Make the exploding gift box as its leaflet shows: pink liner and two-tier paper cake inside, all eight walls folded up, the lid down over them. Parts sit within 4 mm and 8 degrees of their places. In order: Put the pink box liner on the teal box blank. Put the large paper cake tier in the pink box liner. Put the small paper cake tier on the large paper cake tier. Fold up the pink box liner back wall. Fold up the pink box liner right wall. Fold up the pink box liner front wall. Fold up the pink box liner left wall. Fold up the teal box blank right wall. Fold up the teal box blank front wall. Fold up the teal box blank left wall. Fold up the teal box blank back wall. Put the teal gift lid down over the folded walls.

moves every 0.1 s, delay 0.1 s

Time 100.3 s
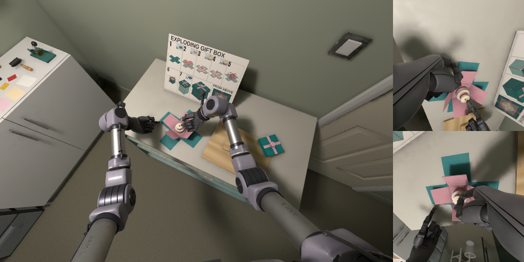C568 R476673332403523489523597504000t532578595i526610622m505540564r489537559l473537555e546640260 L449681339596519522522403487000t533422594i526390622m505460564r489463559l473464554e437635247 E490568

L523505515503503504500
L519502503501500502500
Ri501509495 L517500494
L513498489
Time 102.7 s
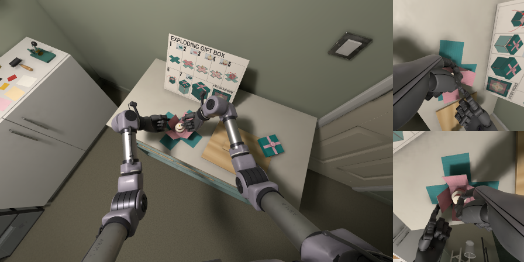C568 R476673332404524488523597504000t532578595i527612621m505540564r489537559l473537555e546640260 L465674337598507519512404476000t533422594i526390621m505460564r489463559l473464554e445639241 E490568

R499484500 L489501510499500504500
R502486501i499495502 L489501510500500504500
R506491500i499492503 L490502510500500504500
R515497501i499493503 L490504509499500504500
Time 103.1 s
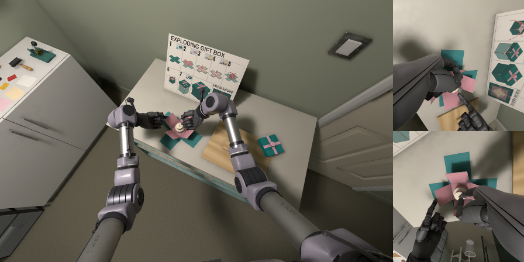C568 R475667332404524489524597503000t532578595i527618618m505540564r489537559l473537555e545639260 L460675341597513518517404477000t533422594i526390621m505460564r489463559l473464554e442636246 E490568

R525502503 L492506509499500504500
R537507503498502500500 L493507508
R543511501496505500500 L494507508500500503500
R542514498493510500500 L493507508499499503500
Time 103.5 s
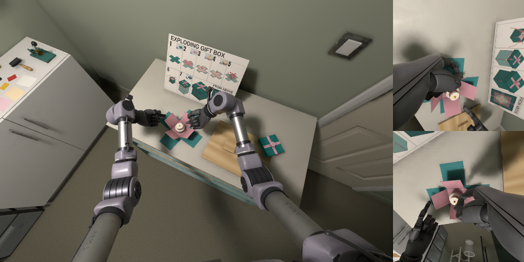C568 R485667333403524489524597502000t532578595i527611621m505540564r489537559l473537555e552640260 L456677344597517518521405478000t533422594i526390621m505460564r489463559l473464554e441632251 E490568

R536516495490513500500 L494506508499499503500
R528518487489514500500 L493507508
R519519478489514501500 L494507506500500502500
R506517469491512501500 L495505505500500502500
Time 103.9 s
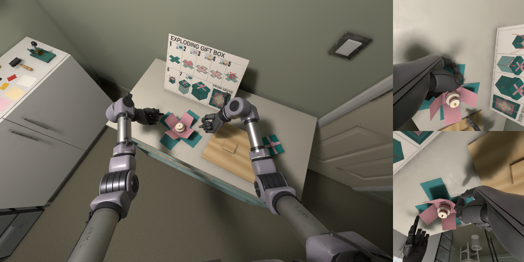C568 R500674331403524503523596486000t532578595i527611621m505540564r489537559l473537555e564643255 L454680348596521518525405479000t533422594i526390621m505460564r489463559l473464554e439628256 E490568

R496514465493509500500 L497504503500500502500
R492511468495506500500 L497503504500500502500
R493508475497504500500 L497503504
R496505486
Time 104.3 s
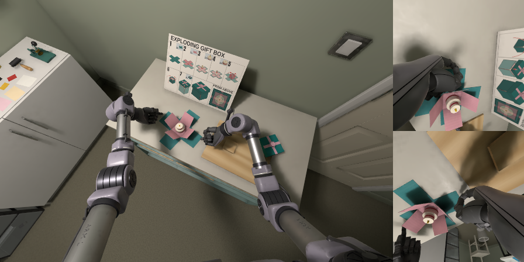C568 R501680318404524514519594473000t532578595i527611621m505540564r489537559l473537555e566649241 L452682349596523518527406479000t533422594i526390621m505460564r489463559l473464554e438624259 E490568

hold
hold
R500500500 L500500500
L500501500
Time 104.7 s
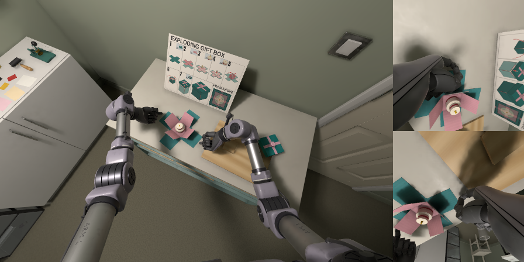C568 R500681315404524516519594471000t532578595i527611621m505540564r489537559l473537555e565650237 L452682350595524518527406479000t533422594i526390621m505460564r489463559l473464554e438623260 E490568

R499503500 L501504500
R499506501 L502507500
R498507502 L502507500
R498506502 L501506499
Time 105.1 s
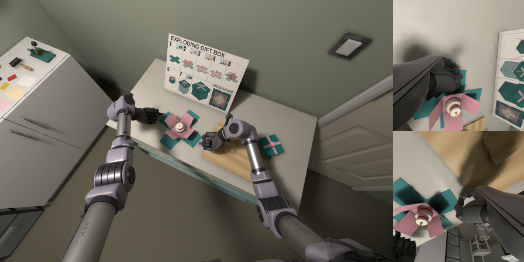C568 R499683315404524515519594471000t532578595i527611621m505540564r489537559l473537555e565650237 L452684350595524518527406479000t533422594i526390621m505460564r489463559l473464554e438622261 E490568

R497503502 L502503498
R497501503 L504502496
R496500503 L505501495
R496500503 L505501496499500500500
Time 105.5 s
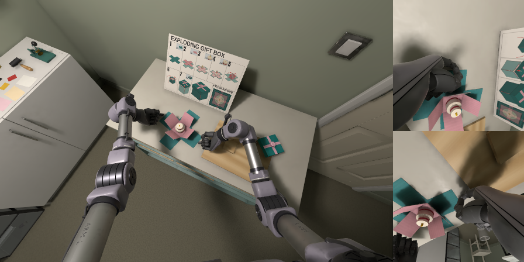C568 R498684316404524515519594471000t532578595i526609622m505540564r489537559l473537555e564650238 L453685349595524518528406478000t533422594i526392622m505460564r489463559l473464554e439623260 E490568

R497500502 Li500497499
R498500501 L502500498
R498499501500500501500i500501500
L502500498i500498499
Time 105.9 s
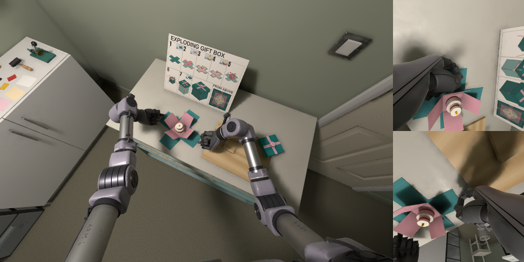C568 R498684317404525515520594471000t532578595i526610621m505540564r489537559l473537555e563650239 L454685349595524518528407478000t533422594i526390621m505460564r489463559l473464554e440625259 E490568

R499498500 L501499498
R499497500 L501498498
R499494500 L501495498
R499491500 L502491499i500501500
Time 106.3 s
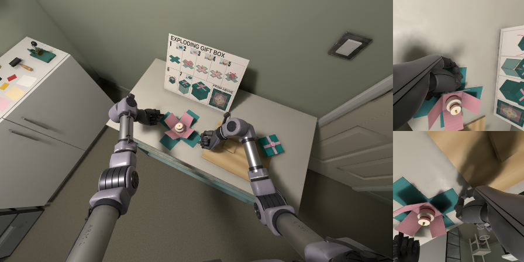C568 R497682317404524515519594471000t532578595i527612621m505540564r489537559l473537555e563649239 L454684348595524518528406479000t533422594i527387620m505460564r489463559l473464554e440625258 E490568

R498487501 L503486499i500503501
R496484503 L503484498
R494482505i500498501 L505483496
R493482505i500497501 L507483495
